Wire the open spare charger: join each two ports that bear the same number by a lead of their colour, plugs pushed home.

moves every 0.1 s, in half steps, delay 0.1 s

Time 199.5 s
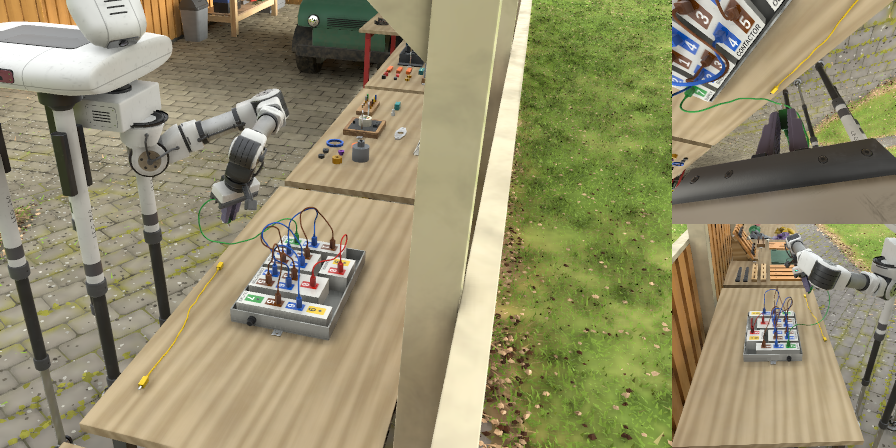C528 R437702618472590532425500434012e459650691

R516538453512536509500e509498408
R525542452514536508500e506500405
R532548452514536508500e500500404
R537548454515536505500e494498405
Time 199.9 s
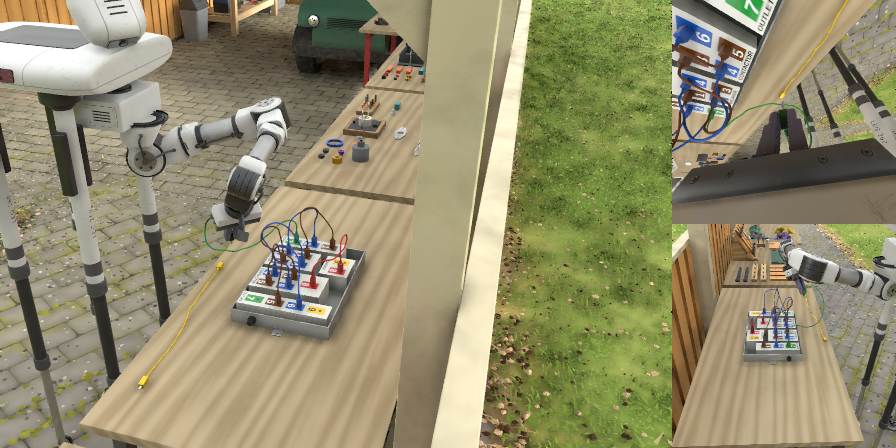C528 R440709609476584548411500455012e462651672

R542550453515536505500e489502406
R542550453515538502500e486508403
R543550451515538502500e477502401
R543550451514536501500e470500401
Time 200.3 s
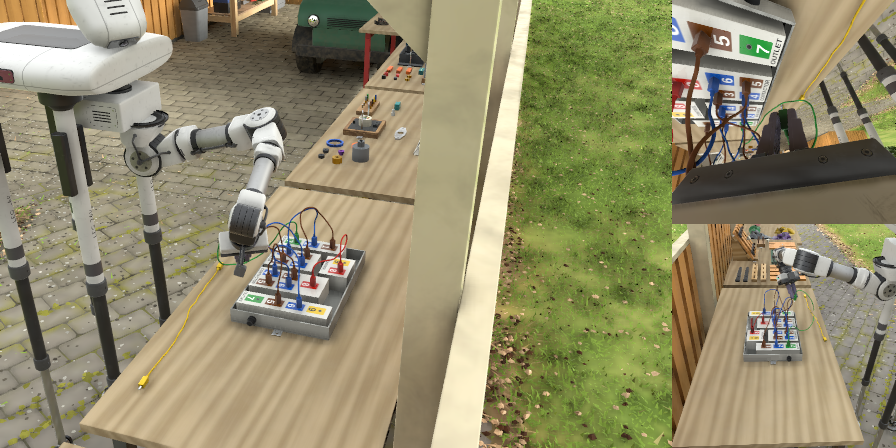C528 R449720600487578562402500479012e460651653

R538554455514532501500e473514413
R534560463512528500500e482536429
R521558478507518500500e487530452
R510548489502508499500e488510470
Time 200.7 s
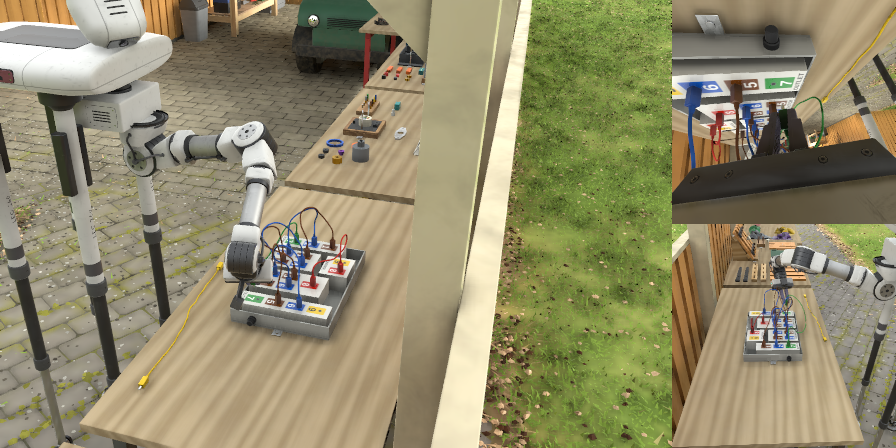C528 R456731591500571570400500500012e455655635

R503528498e492496486
hold
hold
hold
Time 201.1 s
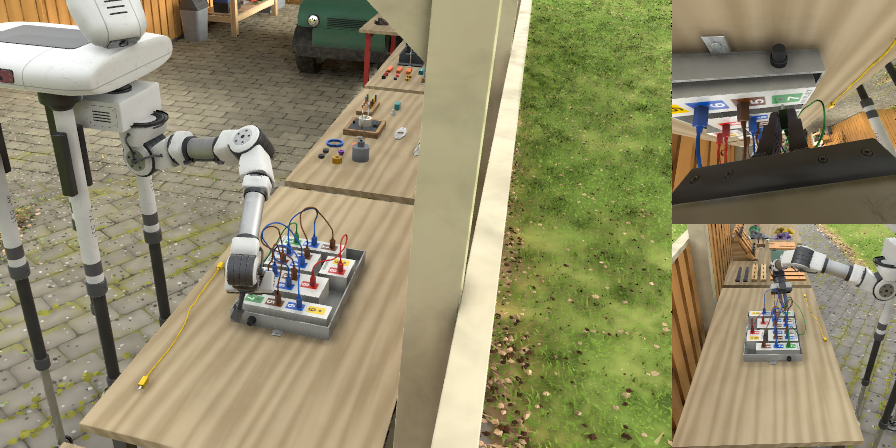C528 R457736591501571570400500502012e453656631

hold
R499504503
R501516506503500501500
R505524509
R503524505
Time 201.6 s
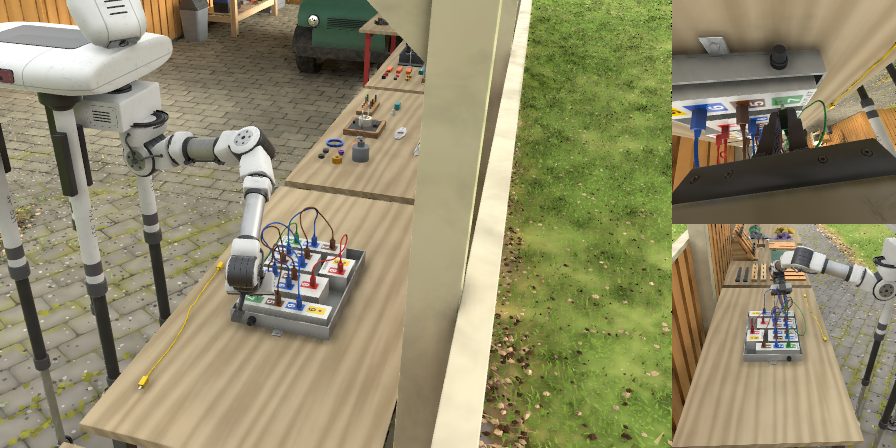C528 R457738591501570571400500502012e453657631

R501518502
R500516500
R500516500
R500518500
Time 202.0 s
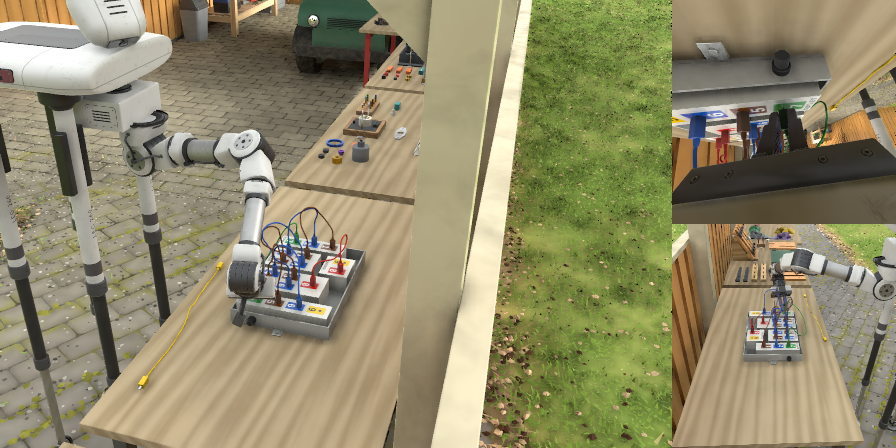C528 R457740592501570572400500502012e454659630

R500518500
R500516500
R501518502
R501520502
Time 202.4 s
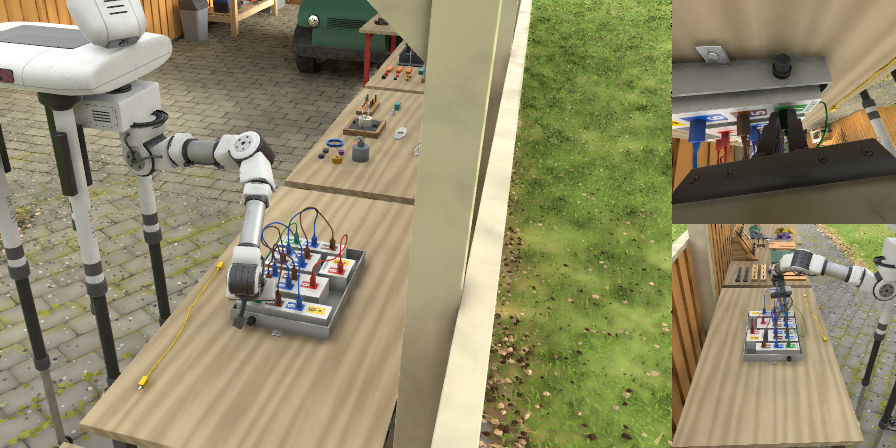C528 R457741592501569572400500502012e453660629

R501522502
hold
hold
R500502500498500501500
R500502500496500500514
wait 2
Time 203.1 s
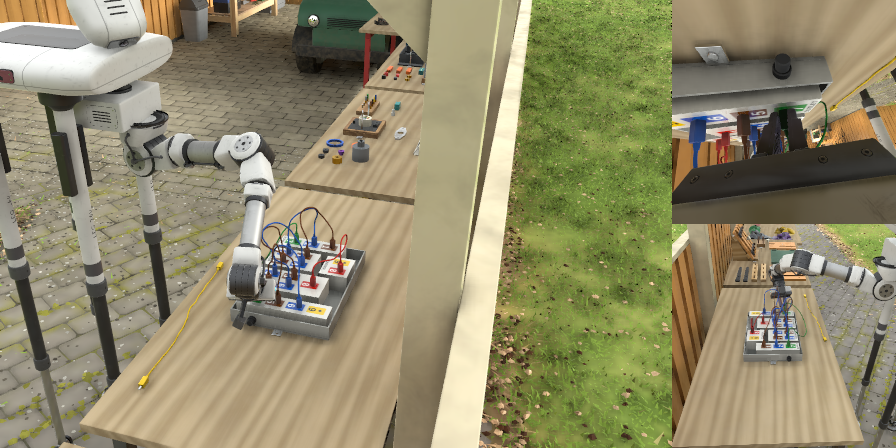C528 R457741592501569572400500502012e453660630

R500500500
R500500500
hold
R499498498
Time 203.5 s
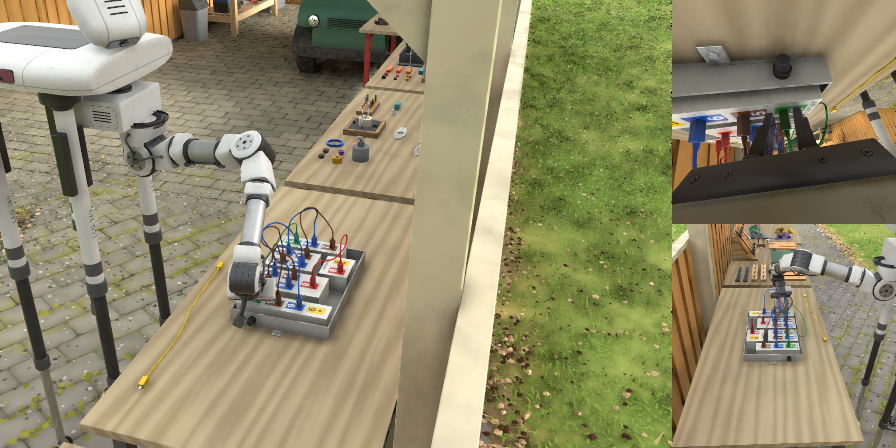C528 R458741592501570571400500502026e454659630

R500488488
R496478474
R486466450493500500500
R472464431484500500500
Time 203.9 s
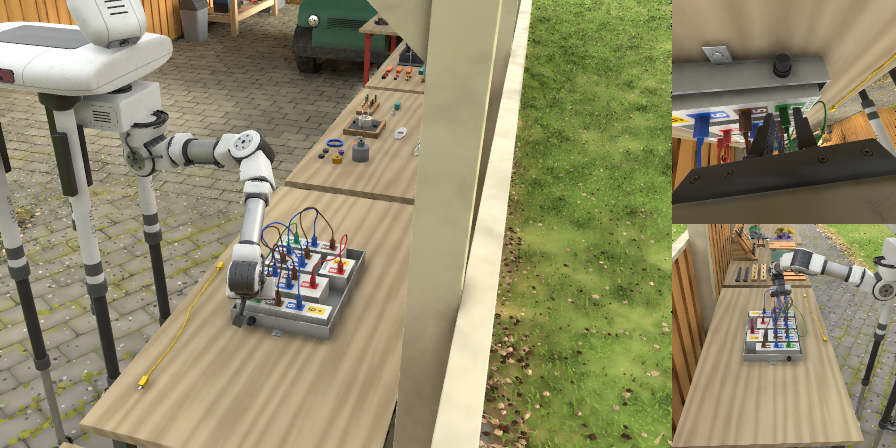C528 R457739590501570571400500502026e453659629

R455480422472500501500
R439504423465500500500
R431516425461498501500
R428516424459498502500
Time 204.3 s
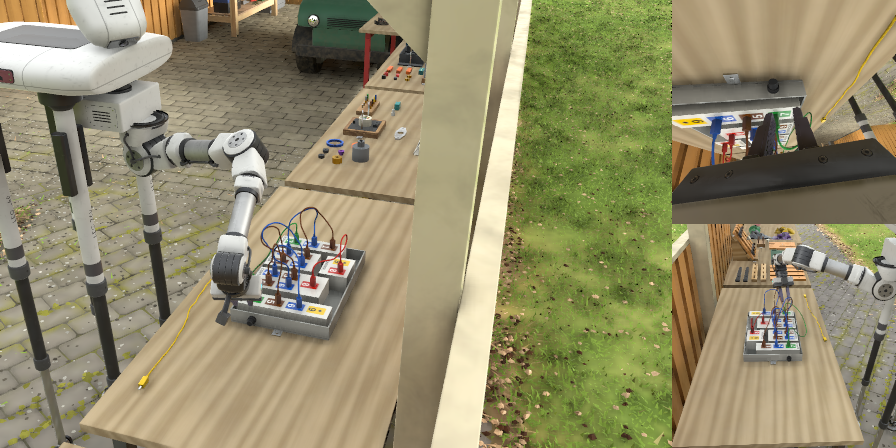C528 R449735575501581558400500502026e450656625

R430514428459498502500
R431514429458498500500
R434514435458498500500
R435512436458498500500
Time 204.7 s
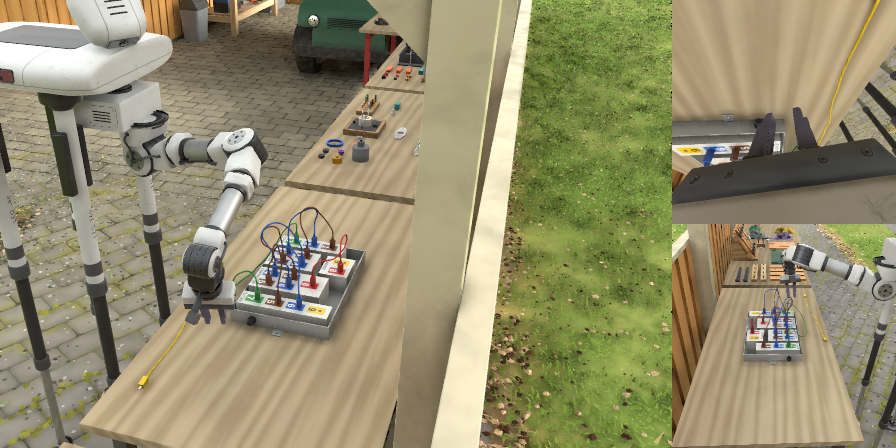C528 R435738560500594533400500500026e450655625

R439510441459498502500
R440508443458498500500
R441506449458498500500
R443504453458498500500
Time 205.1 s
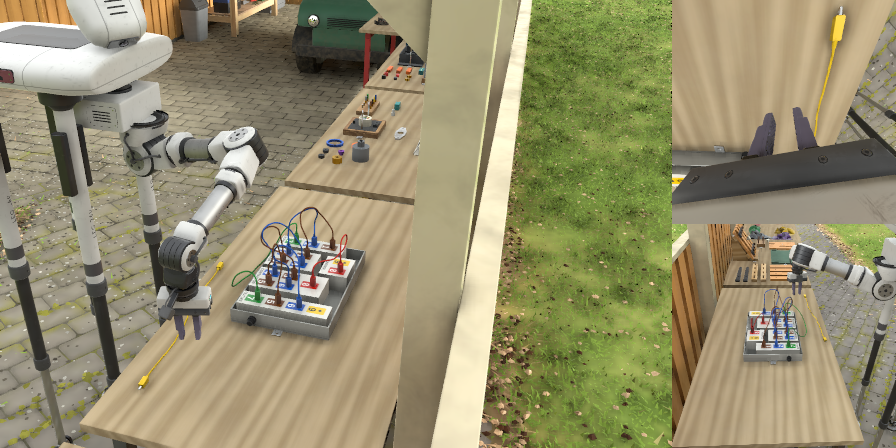C528 R422740548500600505400500498026e450655626

R450502456458498500500e500486507
R454502460460500499500
R458498465460502499500
R462496469458504500500
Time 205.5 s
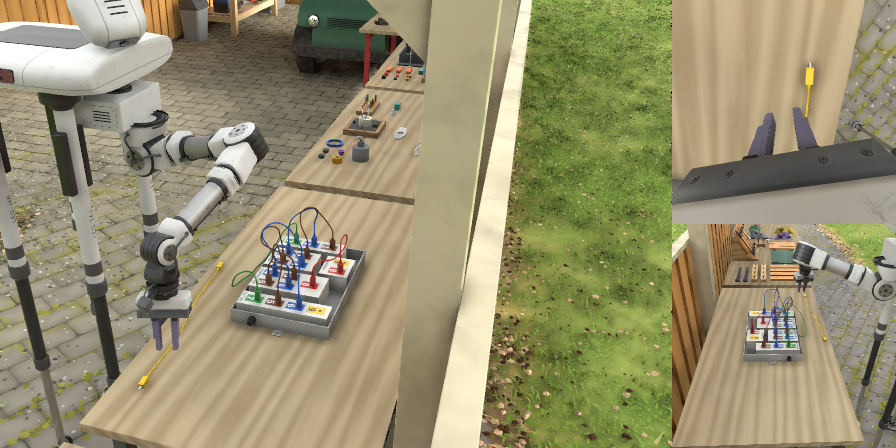C528 R412741539501597477400501497026e450652627

R469494477458506500500
R474492481461508501500
R478488483461508501500
R482488485459510502500
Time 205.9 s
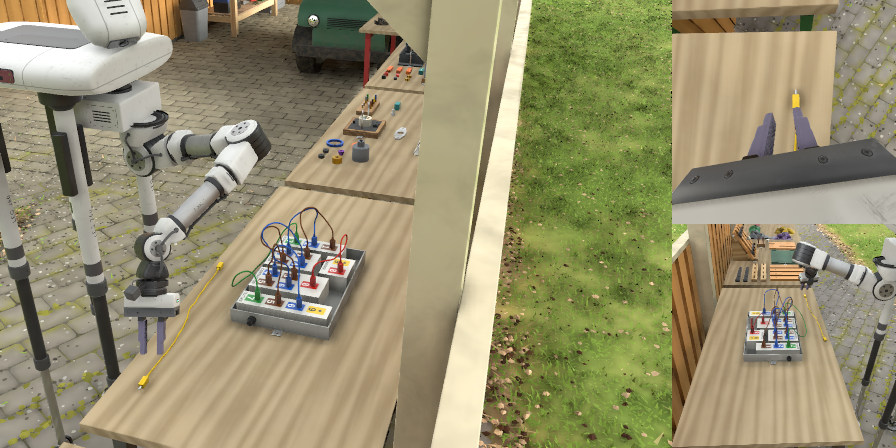C528 R405740534500587450400500501026e452652630

R481490488459510502500
R484496489462510502500
R485520483469508503500
R490548480477506500500
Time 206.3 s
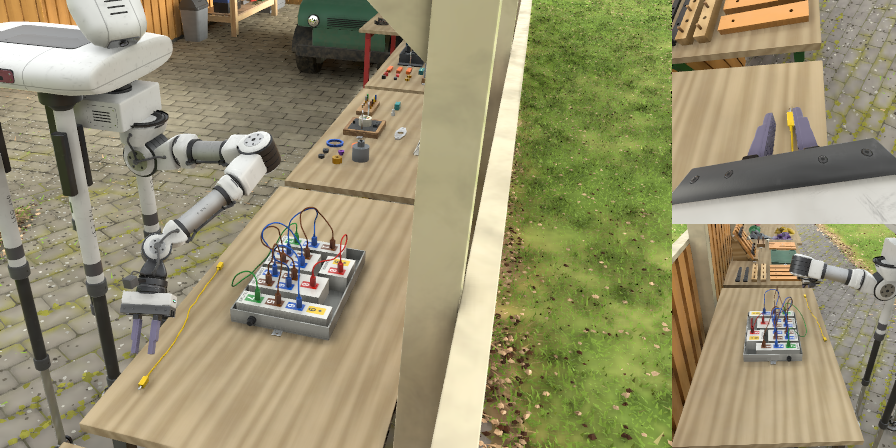C528 R401738531495570429400500507026e458664637

R494558483487504501500
R499546487e497554495
R500524493e496520493
hold
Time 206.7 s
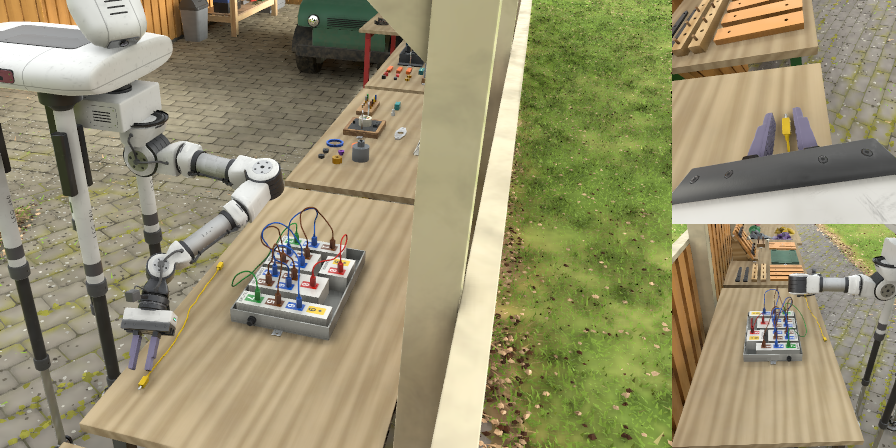C528 R399747527492562422401500510026e459681638

hold
hold
hold
hold
R503512501499504498500
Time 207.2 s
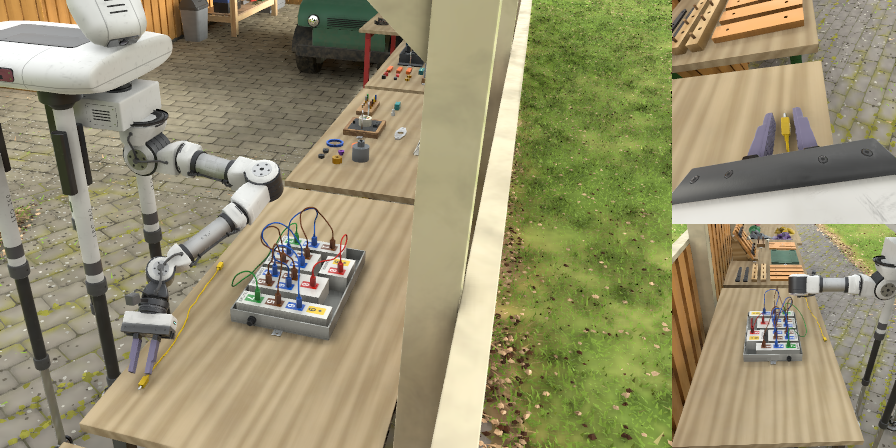C528 R399748527492562422400500510026e459682637

R504526500499510498500
R504534500502512499500
R504530500502512499500
R503520501e501516506
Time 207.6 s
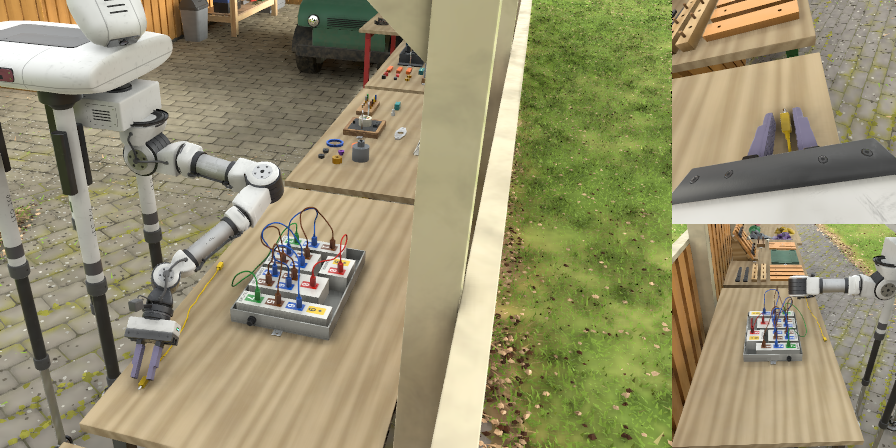C528 R400753527488562422401501516026e459683638

Re502516508
hold
R500498500500500500474
hold
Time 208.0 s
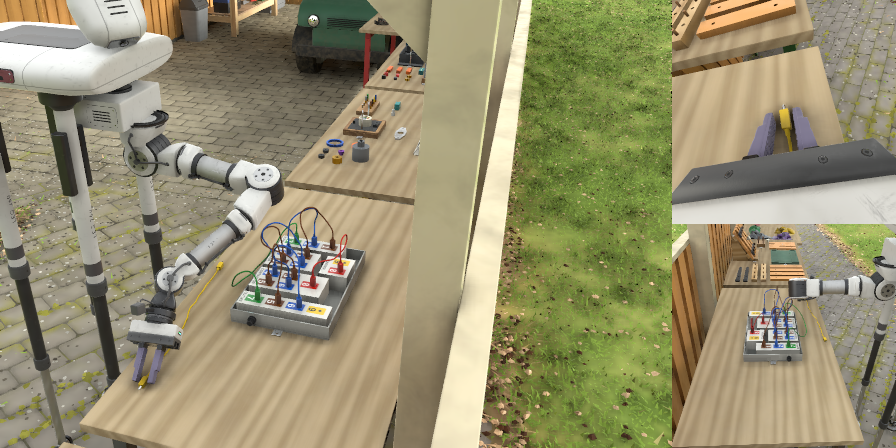C528 R400755527486562423402501518026e460686639

hold
hold
hold
hold
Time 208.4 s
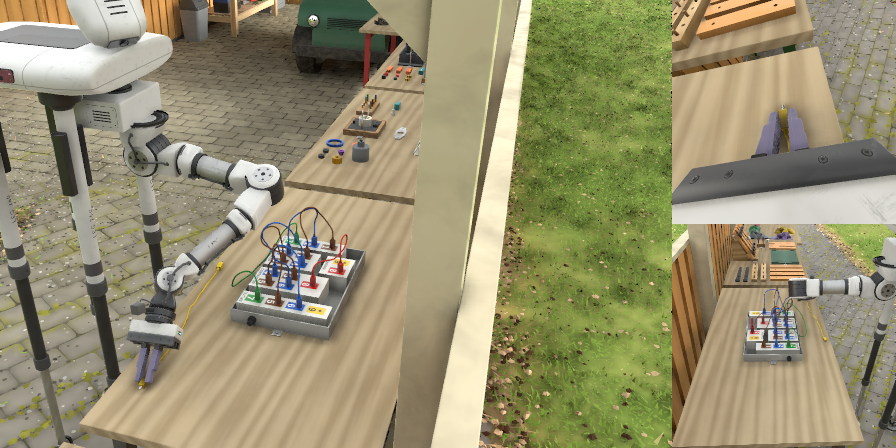C528 R400754527486562423402501518012e460686639

R500498500
R499484498
R500464496
R500436488503500501500e497428488
R503416477506498499500e486392473
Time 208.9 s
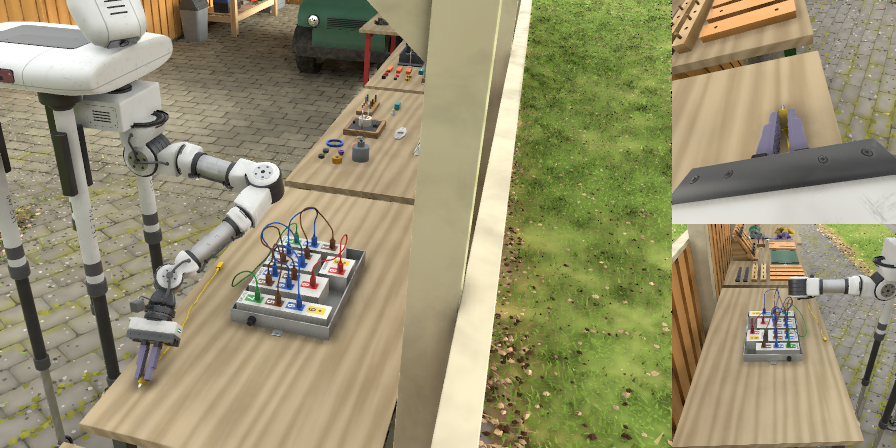C528 R400751527486562423402501518012e460683639

R506404459511498498500e470366458
R507404446515496498500
R510402435517494497500e453394454
R509408434517494497500e461446458
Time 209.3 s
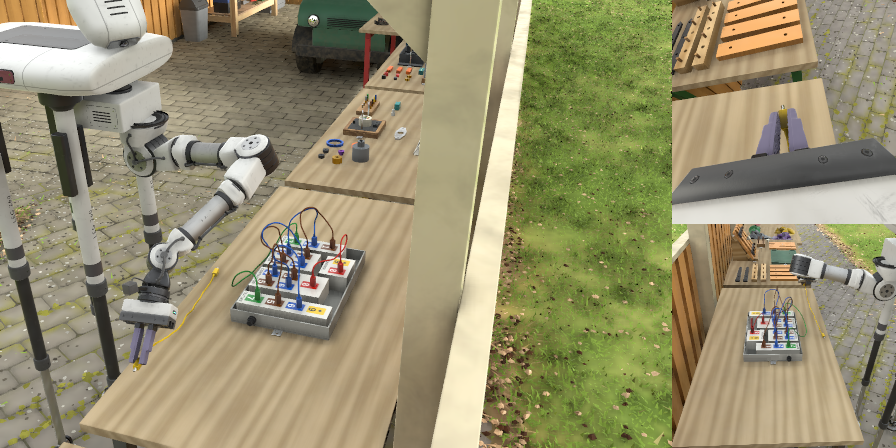C528 R402734520488567427401500517012e454659632

R511410433518494499500e466474460
R511410433518494499500e468492456
R512408434518494499500e464498449
R514410438520494497500e457496444
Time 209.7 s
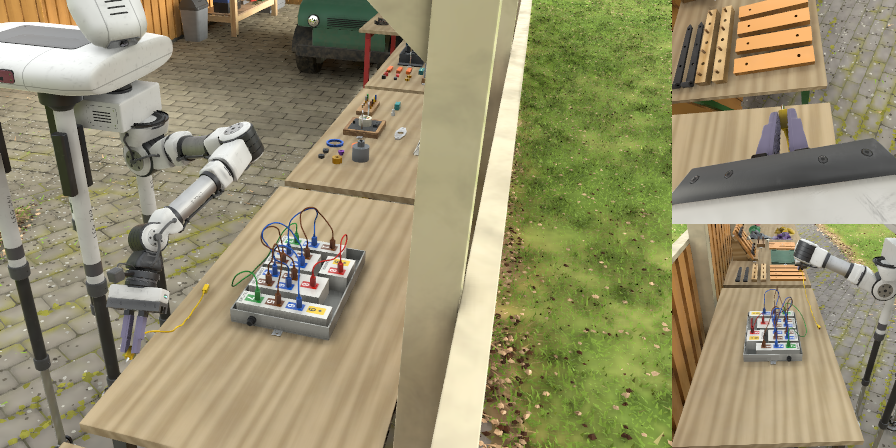C528 R404715506492576435401501513012e447651623

R521408443522494498500e445486440
R527408448524496497500
R545410463527498498500
R561416481530502496500
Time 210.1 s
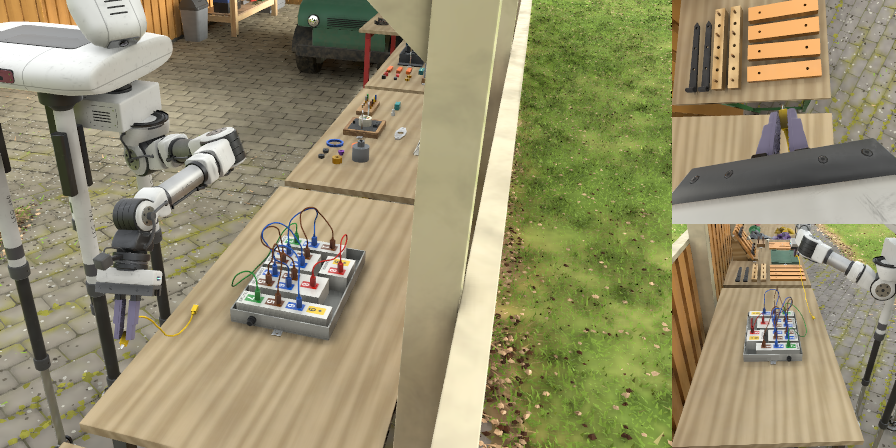C528 R408697494495585448400501509012e436649611

R580440517531506497500
R589466546530510496500
R597494570529510494500
R593512579529510494500
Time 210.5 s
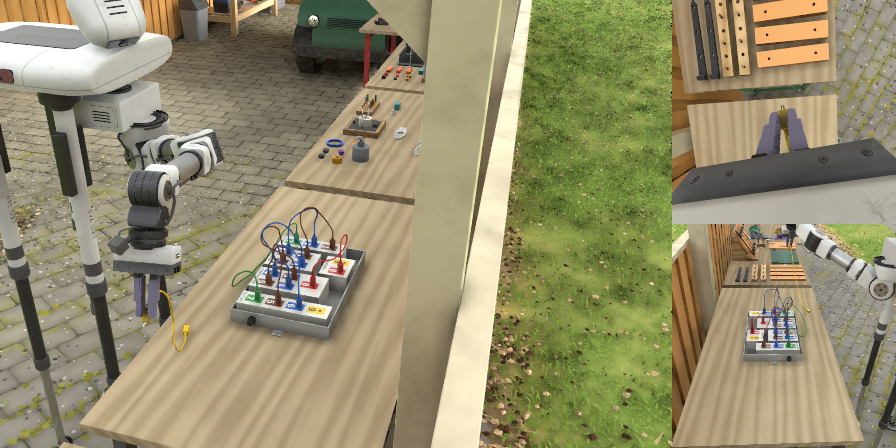C528 R422684496495594467401500514012e427647604

R589528584529510494500
R585536586529508494500
R581540587529506494500
R578542586529504494500
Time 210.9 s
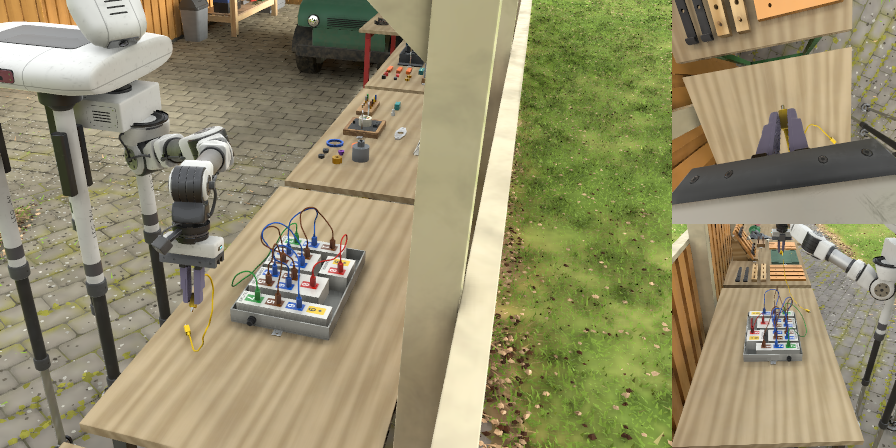C528 R440689512498599486402501521012e433647609

R575546585529504494500
R574550584528504492500
R573552585528504492500
R573552585530502491500e522506524
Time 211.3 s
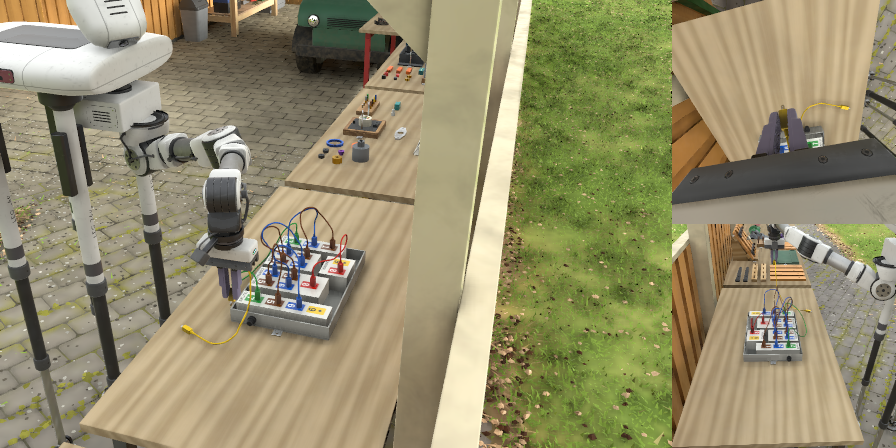C528 R455698530502600505403500524012e440650615

R573552585530502491500e520506521
R570552584530502491500e520512518
R570554584528502492500e524520520
R570556584528502492500e522520517
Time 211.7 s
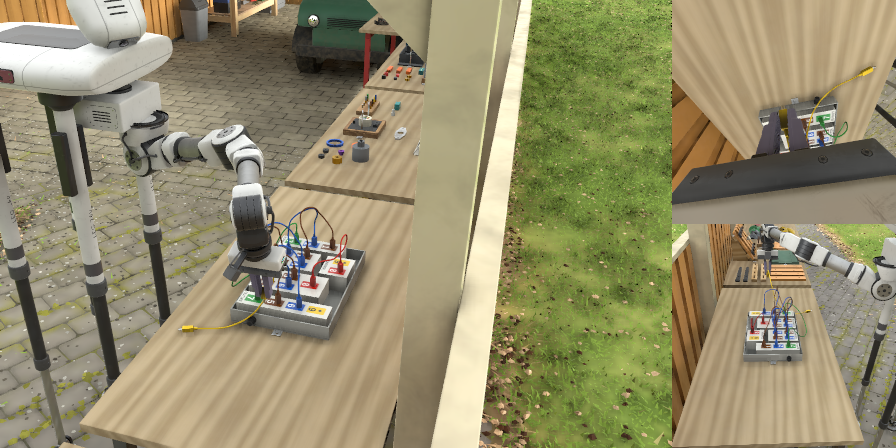C528 R470708547507596525403501526012e445652620

R570554584528500492500
R570554584528500492500
R569552582528502492500
R568554580528502492500
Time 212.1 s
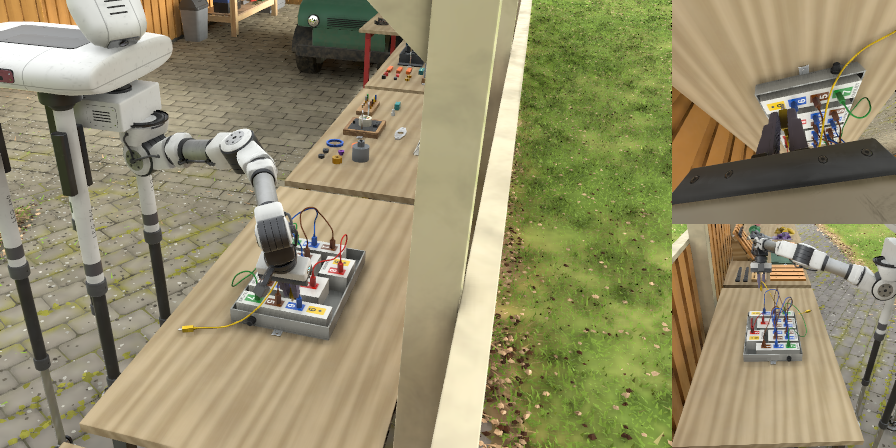C528 R484719564512589543404500527012e449656624

R559556570525502492500
R544558553519500493500
R525552529
R509540511503500498500
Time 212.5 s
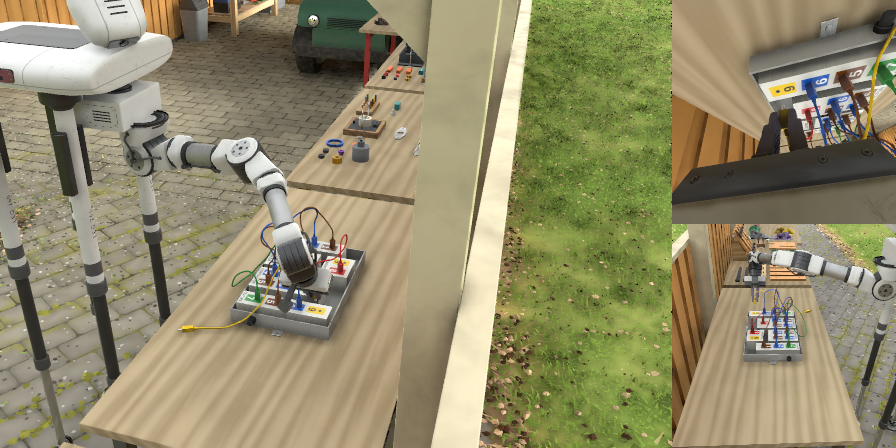C528 R495731578517580558404500528012e452663625

R503522501
hold
hold
hold
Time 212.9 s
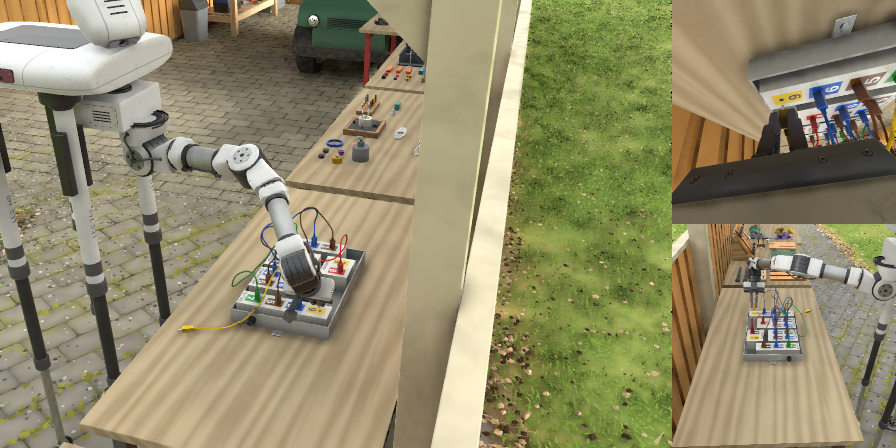C528 R497736580517579559404501528012e452666625

hold
R501506502501500502500
R502520503
R503526505
R502522503
R500518500
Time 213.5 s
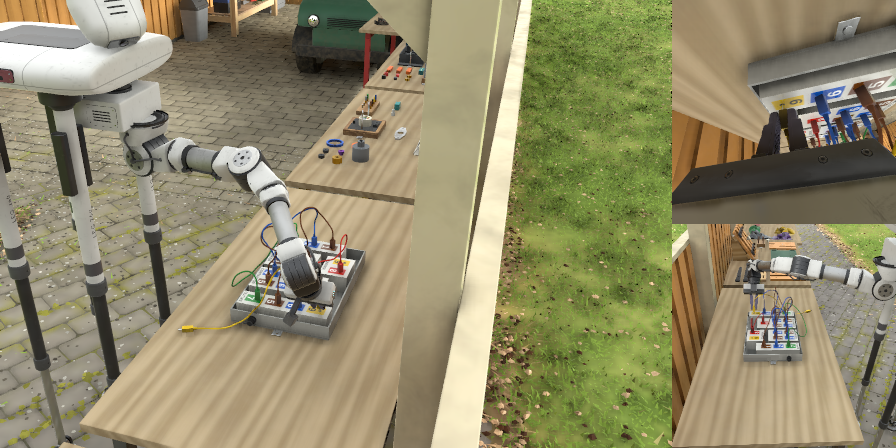C528 R497739580517578560404500528012e452668625

R500518500
R502520499
R502522499
R501524502
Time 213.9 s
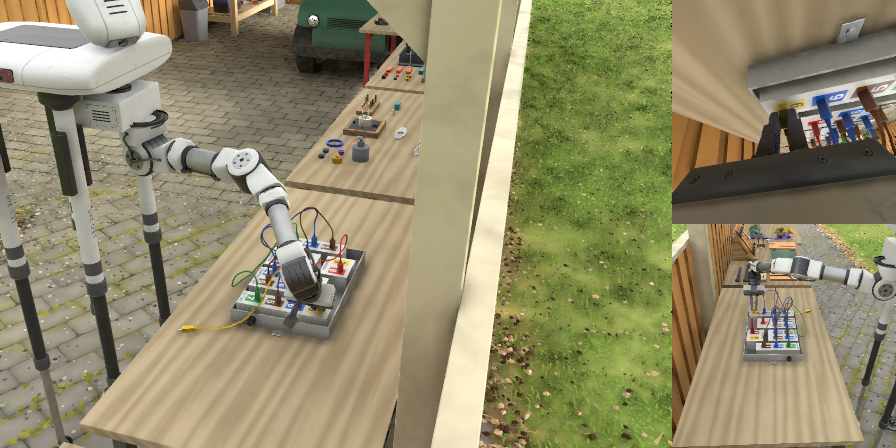C528 R497740580517578560404500528012e452669624

R501520502
R500522500
R502524499
R500526500
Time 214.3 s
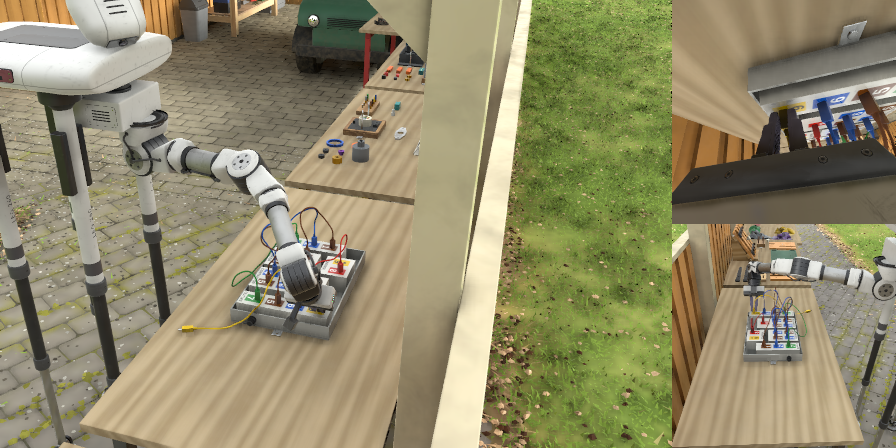C528 R497741580517578560404500528012e452670624

hold
hold
R502504499498500501500
R500506500498502501514
R500506500497502502500
